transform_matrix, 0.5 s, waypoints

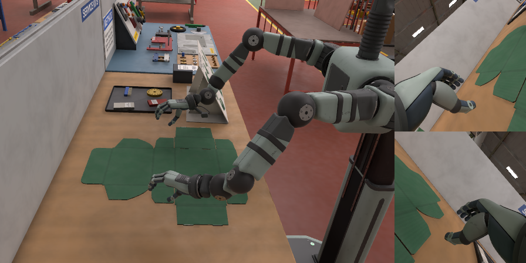R 697 -208 78, 56 13 -82, 80 17 57, 48, tips 12 9 105, 18 69 106, 3 70 105, -10 71 102. L 690 243 81, 52 -23 -82, -75 34 -57, 48, tips 12 -9 105, 18 -69 106, 3 -70 105, -10 -71 102. Base. Camera 675 1050 747, -8 -87 -49, -100 5 7
right matrix: -0.216 0.803 0.555 0.697 0.976 0.169 0.135 -0.208 0.014 0.571 -0.821 0.078; gripper: 0.048; thumb: 0.012 0.009 0.105; index: 0.018 0.069 0.106; middle: 0.003 0.070 0.105; ring: -0.010 0.071 0.102
left matrix: -0.410 -0.750 0.519 0.690 -0.912 0.338 -0.232 0.243 -0.001 -0.569 -0.823 0.081; gripper: 0.048; thumb: 0.012 -0.009 0.105; index: 0.018 -0.069 0.106; middle: 0.003 -0.070 0.105; ring: -0.010 -0.071 0.102
base: 0.000 0.000 0.000

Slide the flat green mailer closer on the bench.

right matrix: -0.206 0.810 0.549 0.694 0.979 0.166 0.122 -0.210 0.008 0.562 -0.827 0.024; thumb: 0.012 0.009 0.104; middle: 0.003 0.071 0.105; ring: -0.010 0.070 0.102
left matrix: -0.410 -0.750 0.519 0.686 -0.912 0.339 -0.232 0.247 -0.002 -0.568 -0.823 0.026; thumb: 0.012 -0.009 0.104
